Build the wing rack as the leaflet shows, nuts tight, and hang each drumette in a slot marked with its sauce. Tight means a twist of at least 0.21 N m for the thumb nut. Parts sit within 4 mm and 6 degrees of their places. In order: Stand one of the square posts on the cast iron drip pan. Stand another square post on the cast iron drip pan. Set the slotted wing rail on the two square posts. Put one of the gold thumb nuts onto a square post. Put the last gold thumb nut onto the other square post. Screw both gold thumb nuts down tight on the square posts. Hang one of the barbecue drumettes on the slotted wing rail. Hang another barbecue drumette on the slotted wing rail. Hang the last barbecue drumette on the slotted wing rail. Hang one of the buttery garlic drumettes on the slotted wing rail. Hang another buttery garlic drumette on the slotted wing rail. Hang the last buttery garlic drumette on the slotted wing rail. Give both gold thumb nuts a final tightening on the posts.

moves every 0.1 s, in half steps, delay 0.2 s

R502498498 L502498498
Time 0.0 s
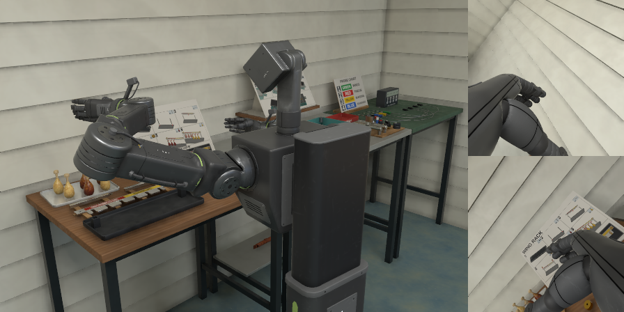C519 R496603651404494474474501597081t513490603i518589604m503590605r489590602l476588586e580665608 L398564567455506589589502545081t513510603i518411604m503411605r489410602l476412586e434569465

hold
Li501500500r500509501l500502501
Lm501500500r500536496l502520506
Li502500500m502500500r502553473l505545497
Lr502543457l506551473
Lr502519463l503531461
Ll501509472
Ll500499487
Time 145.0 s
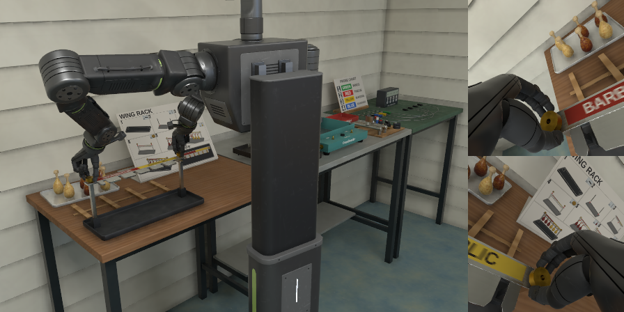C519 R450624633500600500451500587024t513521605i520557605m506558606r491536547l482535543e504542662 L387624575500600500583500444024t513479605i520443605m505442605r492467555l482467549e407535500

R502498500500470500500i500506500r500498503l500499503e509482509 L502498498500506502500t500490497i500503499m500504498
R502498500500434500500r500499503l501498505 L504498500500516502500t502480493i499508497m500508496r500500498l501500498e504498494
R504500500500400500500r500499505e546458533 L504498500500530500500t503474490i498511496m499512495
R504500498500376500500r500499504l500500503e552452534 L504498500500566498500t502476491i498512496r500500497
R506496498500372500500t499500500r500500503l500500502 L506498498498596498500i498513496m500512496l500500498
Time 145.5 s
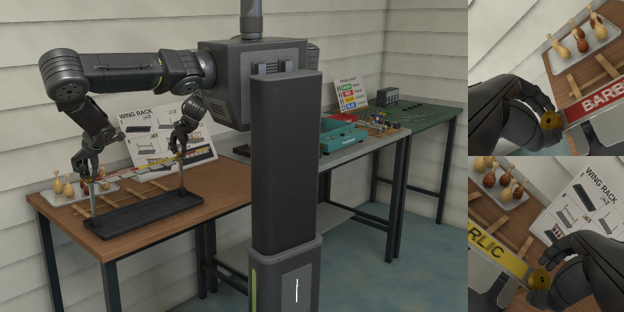C519 R450625633500600500417500555036t513515605i520563605m506563606r492535552l482533547e509537666 L387625574500600499574499433020t514476604i519443605m505444604r492467553l482467548e408535500

R506496498500394500500r500500502 L504498498500594500500r500500498
R504498500498422500500r500500502l500500501 L500496498504576500500i499513496r500500498l500500498
R502498500498440500500l500500501 L498496500504558500500
R502498500498448500500 L500496502502552502500r500500498l500499498
R504498500498448500500 L504498504502552502500e465448594
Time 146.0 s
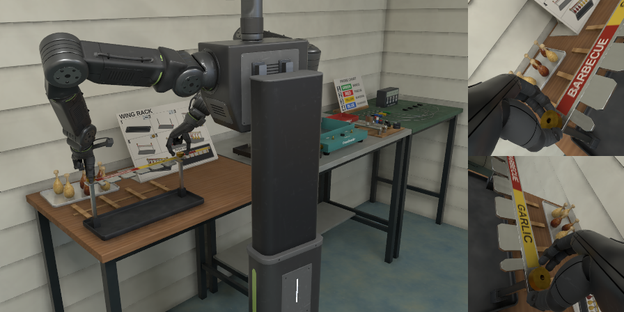C519 R450624633500600501401500487036t512515605i520563605m506564606r492534555l482533550e515529669 L386624574500600499522499402020t514476604i520444605m505444605r492467550l482467545e405524505

R506498500500428500500 L506496502500572500500e466454608
R504498498500402502500 L508498501500598498500r500499499l500499499
R502498496500382502500e460492469 L510498499498620498500e467482626
R502498498498372500500e467528484 L508498497498630498500
R508500503500402496500 L506498496498634498500t500476491r500499499l500500499
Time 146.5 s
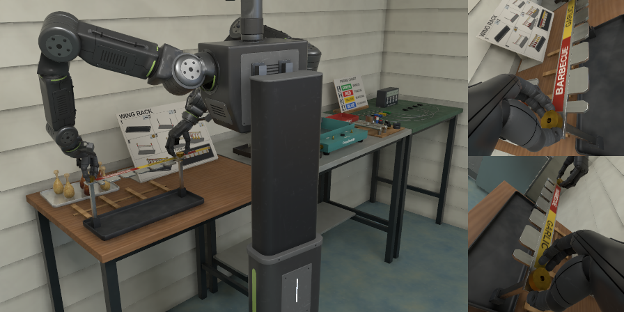C519 R449624632498600500425499434036t512515605i520563605m506564606r492534555l482533550e510523664 L387624575499600501463500407020t514476604i520444605m505444605r492466549l482465544e398515529

R510502507502446496500e490528499 L506498496498632500500
Re496514500 L506498494498600500500
L504496496498554500500
L504496496r499499499
hold
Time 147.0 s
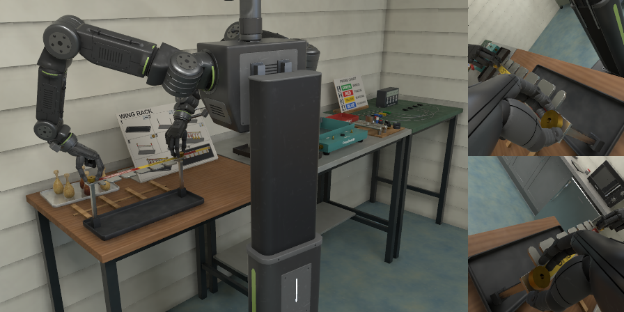C519 R450624633500600500461500408036t512515605i520563605m506564606r492534555l482533550e508528664 L387625575500600500405500467019t515477604i520444605m505445605r492465548l482465543e395517548

hold
hold
R506500498t500502500i500499501m500498500 Lt499478492i499511497m499509496r500499500
Rt500506500i500495501m500494500 Lt499490498i499505499m500504499
R506498496500502500500i500495500e504510506 L502498498500498500500t500501500i499500500m501500500r500501500
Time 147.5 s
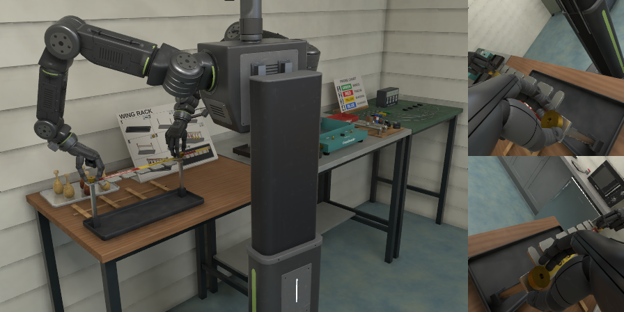C519 R450624632500600500461500408034t512516605i520563606m506562606r492534555l482533550e508528664 L387625574500600500405500468020t514477604i520444605m505445605r491464547l482465543e395517549

R504498498t500505500i500492500m500494500 Lt500501500i500499500m501499500r500501500
Rt500505500i500492500m500494500 L502498498500496500500t500501500i500498500m500498500
R504500500500502500500t500505500i500493500m500499500e506510506 L504498498500492500500t500501500i500498500m500498500
R504500498500504500500t501506498i499496498m499496498 L502498498500484500500t500503500i500496500m500496500
R504500498500506500500t502515495i498493497m499492496r500500498l501500499 L502498500500470502500t499506500i500494500m500494500r500500503l500501503
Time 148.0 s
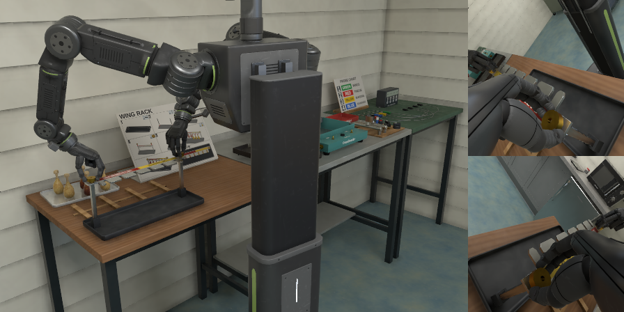C519 R450624632500600500460500409022t512521605i521554606m506557606r492534555l482533550e509529665 L387624574500600500406500465025t515479605i520441605m506442605r491465547l482465543e395517548

R504498498500516502500t503523492i498490496m499488495l501500498 L502498500500434502500i500496500r500501503
R502498500500530502500r500500498 L504498498500400502500t499503500r500501506l501501505
R502498498500566500500i498489497m500488496r500500498l501500498 L504496498502376500500t499501500l501501502e516488409
R502498498500598500500i498489496m500488495r500500498l501500498 L504496498502372500500r500500504l500500501
R506498500500602500500t503523492i498488496m500487495r500500498 L504498498500388500500l500500501
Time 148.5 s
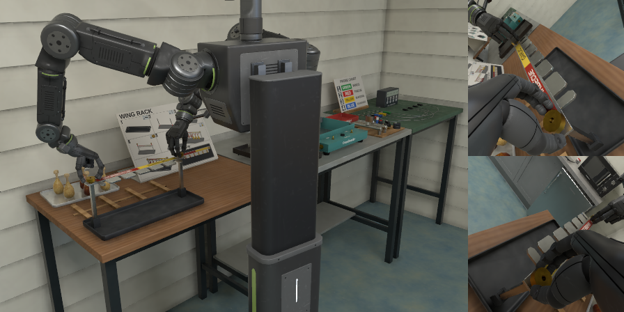C519 R450625632500600500442500419019t512523604i520554605m505556605r492534553l483533548e511527666 L387624575500600500440500420036t514485605i520436605m506436605r491466553l482467547e396515536

R506498502500592500500t503525491r500500498l500500498 L504498498500408500500
R504498502500580500500r500500498l500500498 L502498498500420500500r500500501
R502498502500572502500r500500498e494498496 L502498498500428500500l500500501
R504498500502562502500e500514504 L504500498500438500500l500500501
R506498500502556500500r500501498l500501499e505524510 L508500501498446500500l500500501e532568416
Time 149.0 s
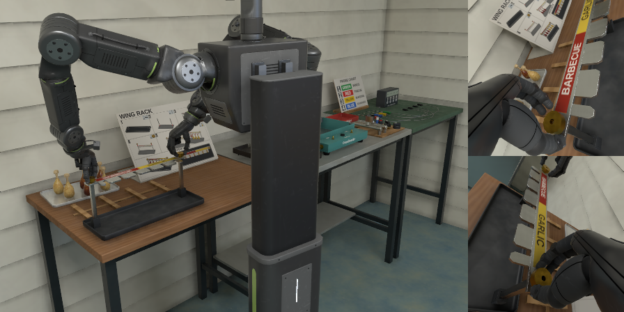C519 R450624632500600499403500476019t512523604i520553605m506556605r492534550l483533545e511522664 L386624574500600500511500401036t513485605i520436605m506436605r492466555l482467548e403518513

R506498500500554500500e507530513 L508500505500450500500e524560442
R504498502500552500500e507540515 L506498504500450502500l501500501e517544465
R502498500500562500500e509560519 L502498504500438502500
R502498500500588500500e507596519 L502498502500412502500
R504498500500614500500 L502496500502404502500
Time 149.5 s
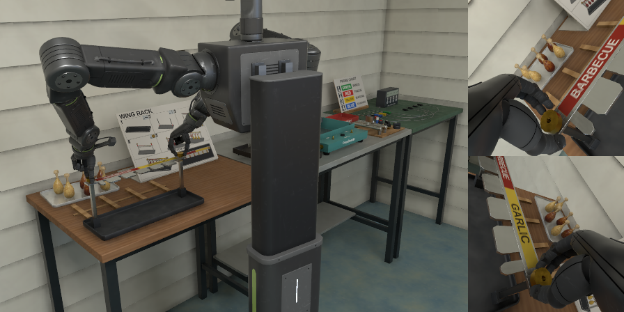C519 R450624632500600500402500520019t512523604i520553605m506556606r492535548l482534544e513530668 L387625574501600499552499415036t513485605i520436605m506436605r492466555l482467550e408530500

R506498500500628500500m499486494r500501499l500501499e452574469 L502494500502432504500
R506498498502614500500e430520447
R504498498502572500500
Re472486474
R506498500502508500500
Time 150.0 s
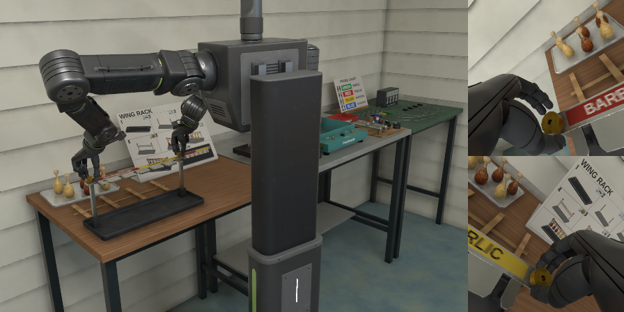C519 R450625632500600500449500586019t512523604i520553605m505556606r492536547l482535543e505542663 L386624574500600500584500445036t513485605i520436605m506436605r492466556l482467550e407535500

hold
hold
L502498498
hold
hold
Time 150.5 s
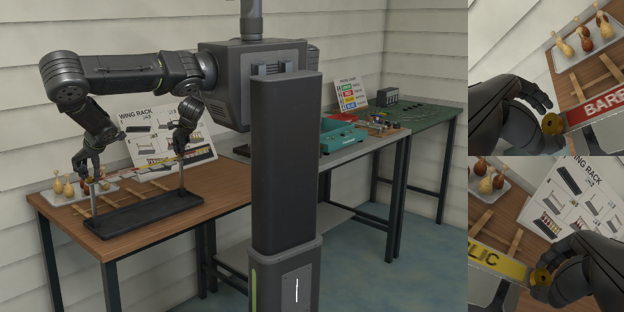C519 R450625632500600500452500588019t512523604i520553605m505556606r492536547l482535543e503541661 L387624574500600500584500445036t513485605i520436605m506436605r492466556l482467550e407536500

hold
R504498502t503521493i498490497m500489496 L504500502t499498500i500502500m500502500
Rt501509498i499496499m500495499 L504500502t499494500i500505500m500505500
R504498502500498500500t500499500i500501500m500501500 Lm500505500
R504498500500496500500e506508506 Lt500494500i500505500m500505500
R504498500500494500500t500499500i500502500m500502500e508510507 Lt500495500i500505500m500506500
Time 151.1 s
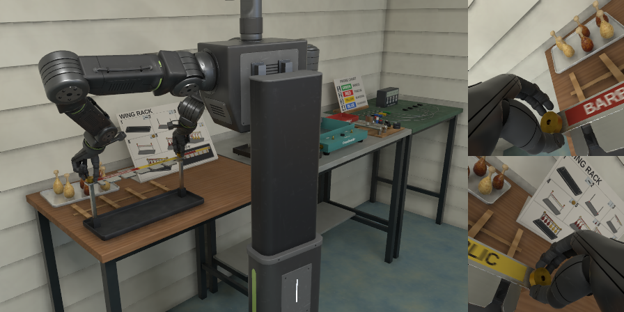C519 R450624633500600500452500587022t513521605i521555606m505557606r492536547l482535543e503541662 L387625575500600500584500445026t512480605i520441605m506441605r492466556l482467550e407536500

R504498500500492500500t500499500i500502500m500502500e509512509 L504498500500502500500t500495500i500505500m500506500
R504498500500484500500t499496500i500505500m500504500e513510511 Lt500500499i500505500m500500499
R502500498500470500500t500493499i499509499m500506499r500498502l500498502 L504498498500502500500t501496499i500501500m500502499
R500500498500434502500t500495500i499506500r500499505l500498505 L504498498500504500500t501486496i499504498m499507497r500500499l500500499
R502500498500400502500t500498500r500499504l500499503e540450529 L502498498500506500500t502477493i499508497m499511496r500500497l500500498
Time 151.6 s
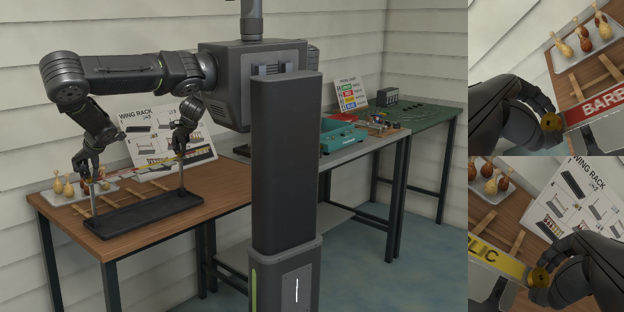C519 R450624633500600500443500582032t512517605i521561605m505561606r492535548l482534543e506543664 L387624575500600500583500444022t512479605i520446606m506443605r492466556l482467550e407536500

R504498498500376500500l500500502 L502498500500514500500t502480494
R506496498500368500500r500500502l500500501e544432523 L504498500500528500500m500511496l501500498
R504496498498366500500 L504498500500556500500t502481494r500500498l501500498
R504496498498370500500l500500501 L504498498500580500500r500500498
R504496500498392500500r500500502l500500501 L502498498500578500500t501479493i498508498m499511496r500500498l500500498
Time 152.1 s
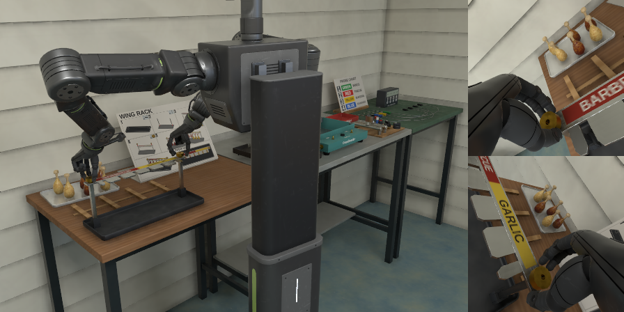C519 R450625632500600501400500496037t512515605i520564606m505564605r492534553l482533547e515531669 L387625575500600499567499425019t514476605i520446605m505444605r492466552l483467547e408534499

R504496500498416500500l500500501 L502498498500564500500t501477492i498510497m499513495r500500498l500500498
R504498500498432500500r500500502l501500502 L502498500502552500500t501475490i498511496r500500498
R504498502500438500500 L502498498502548500500r500500498l500499498
R504498500500438500500e477496482 L500496500502550500500t500475490r500499498
R504498500500434500500 L502496502500552500500m500513494
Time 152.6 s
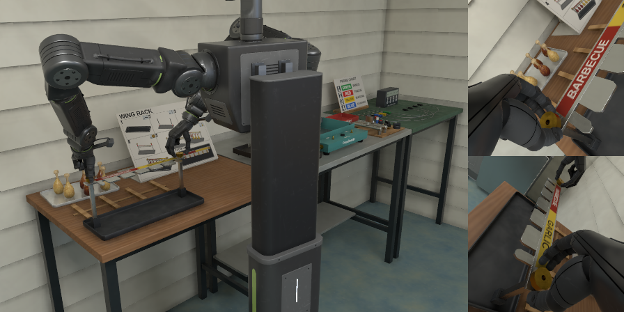C519 R450624632500600500419500441037t512515605i520564606m505564605r492534555l482533549e511523665 L387625574500600500528500404018t514476604i520446605m504444605r492466549l482466544e406525504

R504500500500430500500e484524495 L506498504500556500500
R504500500500430500500e488532499 L508498503500558500500
R504500500500450498500 L508498501500542498500
Lt498475490r500499499l500499499
R504498498
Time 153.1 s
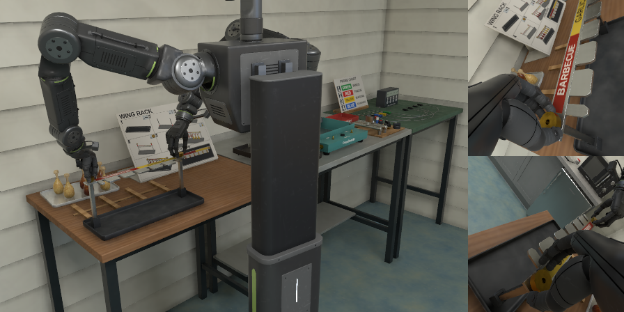C519 R450624632500600500460500409037t512515605i520564606m505564605r492534556l482533550e508527663 L387625575500600500486500401018t514476604i520446605m504445605r492465548l482466543e400515523

hold
hold
hold
hold
R500500504t500502500i500497500m500498500e506510506 L506498496500526500500
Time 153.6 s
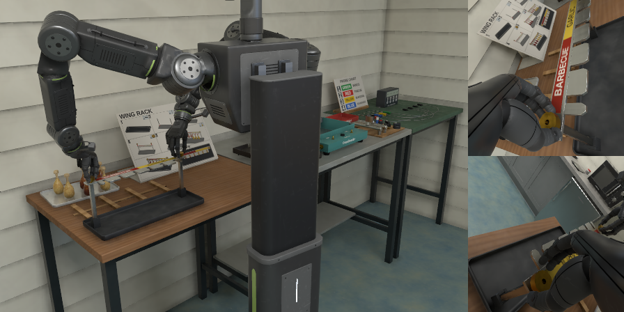C519 R450624632500600500461500408037t512515605i520564606m505564605r492534556l482533550e508527663 L387625575500600500485500401018t513476604i520447605m504444605r492465547l482465542e399515525

R498500504t500505500i500494500m500495500 L508498495500550500500
R500500506t500505500i500494500 L508498497500560500500
Rt500505500i500494500m500495500e504508504 L506496498500554500500
R504498500500502502500t500504500i500494500m500495500 L504496500500534500500
R504498498t500505500i500499499m500495500e506510506 Lt498475490r499499500
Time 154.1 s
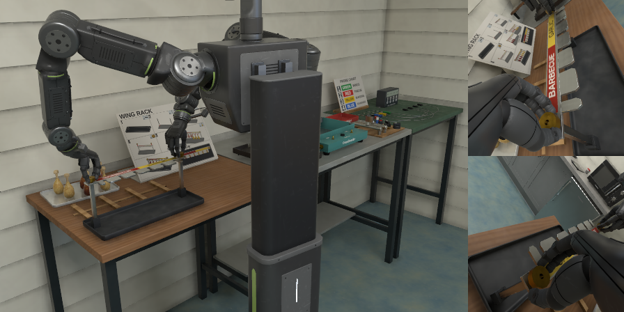C519 R449625633500600500460500408025t512520605i520557606m505558605r492534556l482533550e508529664 L387625574500600500452500412018t513476604i520447605m504444605r492465547l482465542e397514533

Rt500505500m500495500e506510506
R504498498500502500500t500500499m500495500 L506496500500502500500
R504498498500504500500t501505498i499495499m500498499e506510506
R504500498500506500500t501515495i499490498m499494497r500500498l500500499
R506500500500516500500t502520494i499490498m499493496l500500498
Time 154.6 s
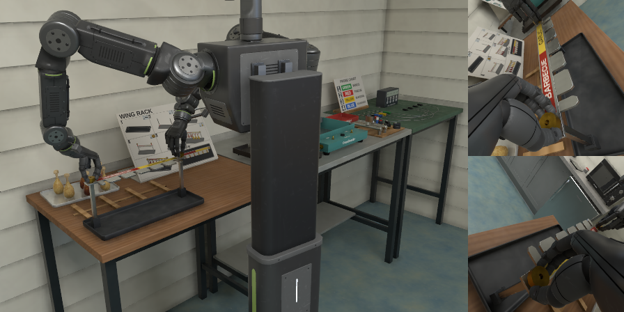C519 R450624633500600500458500409021t512521604i520556605m505554605r492534555l482533550e510530666 L387625574501600499449500414018t513476604i520447605m504444605r491464547l482465542e397514535

R506498500500528500500r500500497
R506498498500550500500l500500498
R504498500500570502500t503517495r500500498l501500498
R504498500500582502500t504519494i498490497m500493497r499500498
R504498500500582500500t505521493i498489497m500492497r499500498l500500498
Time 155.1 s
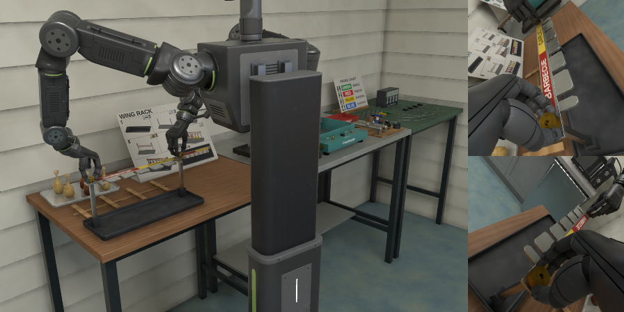C519 R450624633500600500430500429019t511523604i520555605m505554604r492534552l483533547e512527667 L387625574501600499449500414018t512476604i520447604m504444605r491464547l482465542e397514535

R504498500500558500500t505524491i498488496m500491496r500500498 Lt497475490m501513495
Ri498487496m500490496r500500498l500500498
Rt505524491r500501498l500501498
Rr500501498
hold
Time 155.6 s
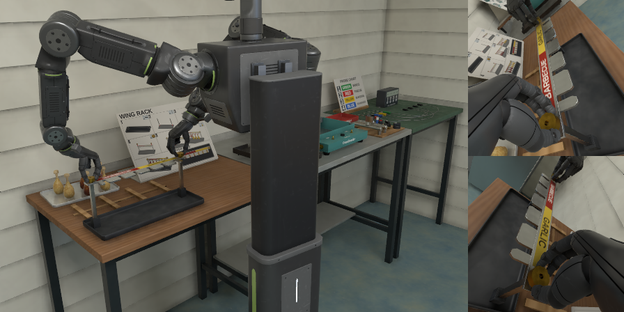C519 R450624633500600500411500455018t511524604i520555605m505553604r492534549l482533544e512522665 L387625574501600499449500414018t510476604i520448604m505444605r491464547l482465542e397514535

R504498498500504500500 Lt500480493i499506498m500510496
R502498500500526500500 Lt500493498i500502499m500504499
R502498502500548500500t506524491r500501499l500501499 L504498500500498502500t500501500i500499500m500499500
R502498502500558500500e487496489 Li500498500
R502498500502552500500e494504498 L504498500502496500500t500501500i500497500m500498500
R504498500502534500500 L502498500502496500500t500501500i500497500m500497500
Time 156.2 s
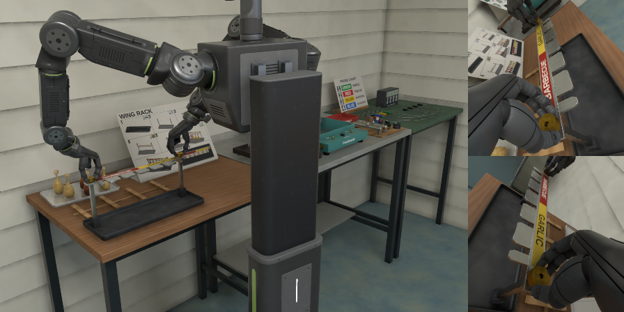C519 R449624633500600500404500472018t512524604i520555605m505553605r492535547l482535543e510521664 L388625574500600499449499414021t510479605i520448604m505443605r491464547l482465542e397514535

L502498500500492500500t501505500i500494501m500494500r500501501l500501501
L502498500500484500500t502506500i500493501m500494500r500500503l501502502
L504498498500472500500t502505500i500494501r500501504l500501503
Ri498486495m500491496 L504498498500448502500t502502500i500496500m500499500l500501503
L502496498500426502500t501500500r501502504l500501505
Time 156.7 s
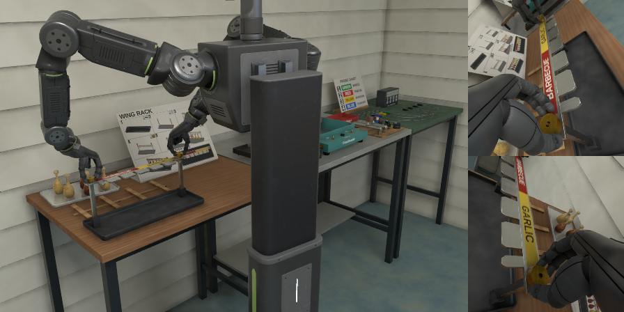C519 R449624633500600500400500492018t513524604i520556605m505553605r492536547l482535542e510522664 L387625574500600500456500410034t511485605i520440605m505437605r491464549l482466544e397514532

L502498498500426500500r500501504
L504498498500436500500t500499500r500501503
L504498498500446500500r500500502
L504498498500450500500
L506500498500452500500l501500501
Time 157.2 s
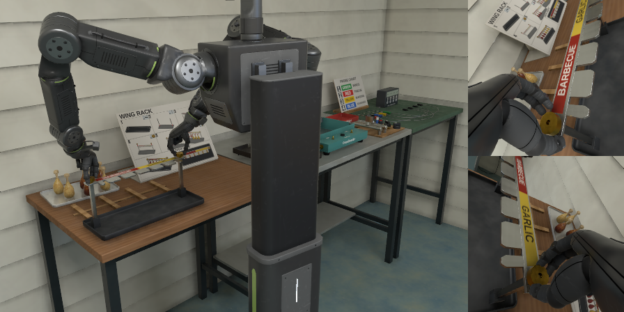C519 R450624633500600500400500492018t513524604i521556605m506553605r492536547l482535542e510522664 L387624574500600500504500400036t512485605i520437605m505436605r492466555l482467549e402518514

L506500502500454500500e529564430
L506498504500454502500
Rt502524491i497485495 L504498504500458502500
L502496504500472502500
hold
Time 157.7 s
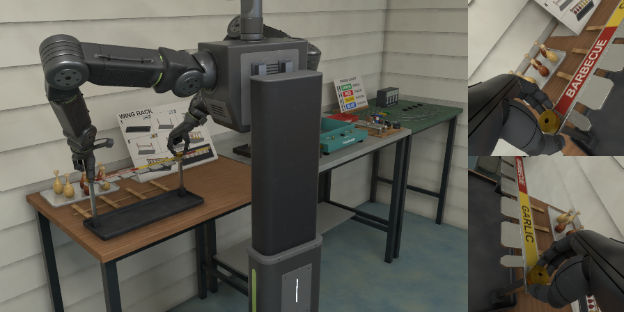C519 R450624633500600500400500492018t513524604i521556605m506553605r492536547l482535542e510522664 L387625574501600499541499409036t512485605i520437605m505436605r492466556l482467550e409530499

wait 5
L504498500
R502498498
hold
L504498498
hold
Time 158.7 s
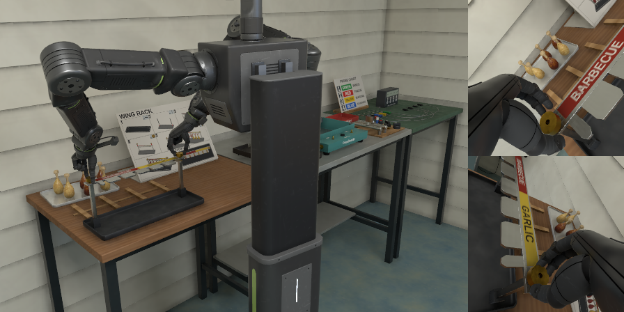C519 R449624633500600500400500492018t513524604i520555605m506553605r492536547l482535542e510522664 L387624574500600499549499413036t512485605i520437605m505436605r492466556l482467550e409531499

hold
R502496500500526500500e504514506 L500498500t500496500i500503500m500504500
R502496500500550502500e509534517 L498500500t500495500i500504500m500505500
R504498500500560500500e516552525 Lt500495500i500504500m500505500
R506498500500552500500e514556523 Lt500495500i500504500m500505500e496496506
R506498500500534500500t506523492 L502498500t500496500i500504500m500506500
Lt500495500i500504501m500503500
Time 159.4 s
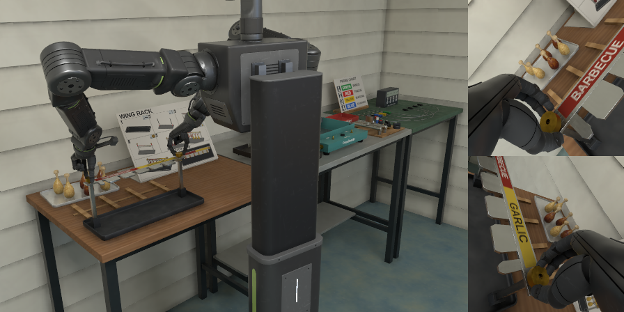C519 R449624633500600500403500523018t511524604i520555605m506553605r492536547l482535542e513530668 L387625574500600499549499413025t513480605i520442605m505442606r492466556l482467550e409531499

Lt500500499i500504500m500500499
Lt500495498i500501499m500504498
Lt501485496i499505498m500509497r500500498l500500498
Lt502480494i499507497m500511496
Li499508498m500510497r500500497
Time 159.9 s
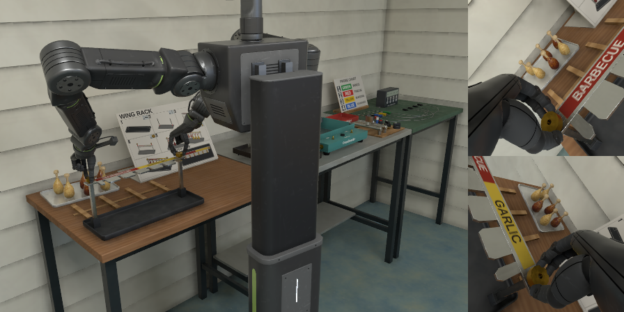C519 R450624633500600500404500530018t513523604i520555605m506553605r492536547l482535542e513532668 L386625574500600499549499413021t513478604i520444605m505444605r492466555l482467550e408531499

L504498498502502500500t502482495l501500498
Lr500500498
L504498500500502500500r500500498l501500498
L504498500500504500500
L504498500500506500500r500500498l500500498
Rm499492497 L504498498500516500500
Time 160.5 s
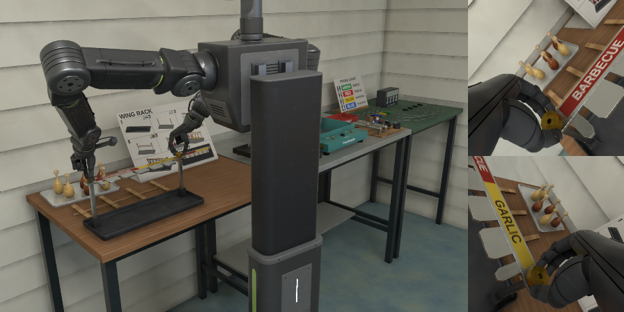C519 R450624633500600500404500529018t512523604i520555605m506553605r492536547l482535542e513532668 L386625574500600500547500412020t513477604i520444605m506444606r492466551l483467546e408530499

L504498498500526500500r500500498l500500498
L504498498500534500500
L504498500500538500500
L504498500500538502500t500483495r500499499l500499499
L504498500500538502500
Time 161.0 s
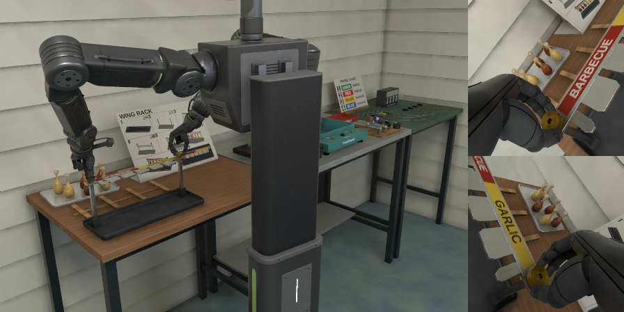C519 R450624633500600500404500529018t512523604i520555605m505553605r492536547l482535542e513532668 L386624574500600500529500404020t514477604i520444605m506445606r492466549l483467544e406525504

L506498500500536500500
L506498500500532498500
Ri497484494 L506498500500522498500r499499499l500499500
hold
L506498498t499481494i499508498
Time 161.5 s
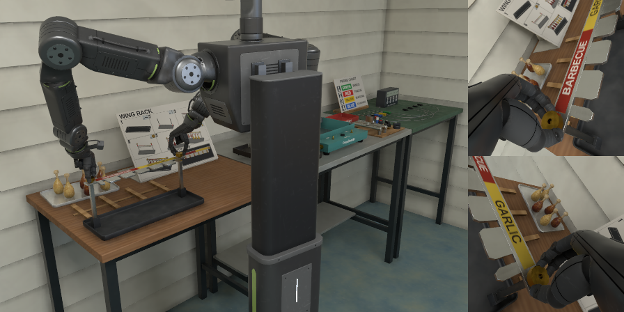C519 R450624633500600500404500529018t513523604i520555605m505553605r492536547l482535542e513532668 L386624574500600500505500400020t514477604i520444605m506445606r492465548l482466543e401517518

Lt499478493i499510497m499510496r500499499
Lt500476491i499511496m499511495
R502498500500504500500e502508502 L504498498500504500500t500475490m500512495
R502498500500524500500e504536506 L504498498500524502500l500499500
R502498500500546500500e509568513 L504498498500548502500
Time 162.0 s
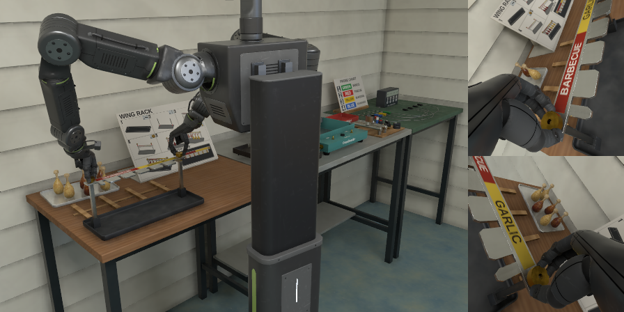C519 R449624633500600500405500530018t512523604i520555605m505553605r492536547l482535542e513533669 L387625574500600500501500400019t513477604i520445605m505445605r492464547l482465543e401516519

R504498500500556500500e506584506 L506498500500558500500t500479493i498509497m500510496
R504498502500552500500e500570500 L506498500500552498500t499483495i498507498m500508497
R504498500500534502500 L506498498500534498500
Lt499480493i499509497m500509496
Lt499477492i499510497m500510496
